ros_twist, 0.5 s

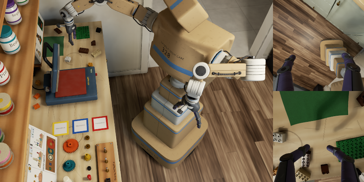R 314 -700 55, 0 1 -100, -78 -63 0, 47, tips 0 -32 146, 0 31 147. L 351 279 227, 0 0 -100, 0 -100 0, 126, tips 0 75 146, 0 -74 147. Base. Camera 1027 579 1356, -44 -41 -80, -70 72 1

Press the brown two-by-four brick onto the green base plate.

right_twist: {linear: {x: -0.011, y: 0.064, z: 0.006}, angular: {x: 0.00, y: 0.00, z: -0.05}}
right_gripper: {position: 0.047}
right_thumb: {thumb_x: 0.000, thumb_y: 0.000, thumb_z: 0.000}
right_index: {index_x: 0.000, index_y: 0.000, index_z: 0.000}
left_twist: {linear: {x: 0.000, y: -0.001, z: 0.000}, angular: {x: 0.00, y: 0.00, z: 0.00}}
left_gripper: {position: 0.126}
left_thumb: {thumb_x: 0.000, thumb_y: 0.000, thumb_z: 0.000}
left_index: {index_x: 0.000, index_y: 0.000, index_z: 0.000}
cmd_vel: {linear: {x: 0.000, y: 0.000}, angular: {z: 0.000}}
